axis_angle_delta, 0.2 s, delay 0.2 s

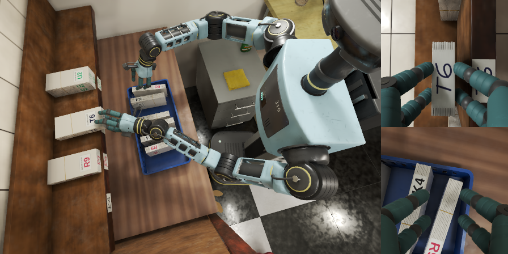R 629 -215 149, 42 16 -89, 44 -89 6, 35, tips 18 -25 131, 19 26 131, -19 25 131, -19 -26 131. L 718 14 245, 99 -16 3, 3 1 -100, 20, tips 19 17 130, 19 -20 131, -19 -19 131, -19 17 130. Base. Camera 374 262 857, 1 -34 -94, -100 -1 0

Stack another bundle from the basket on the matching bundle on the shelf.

right position: 0.0 -1.1 -2.5; rotation: 0.53 0.03 -0.85 16.4; gripper: 3.5; index: 0.0 0.1 0.0; middle: 0.0 0.0 0.0; ring: 0.0 0.0 0.0
left position: 0.0 0.0 0.0; rotation: 0.75 -0.48 0.46 0.2; gripper: 0.5; thumb: 0.0 -2.4 -1.1; index: 0.0 3.6 -2.0; middle: 0.0 3.5 -2.0; ring: 0.0 -3.3 -1.9
base: 0.0 0.0 0.0
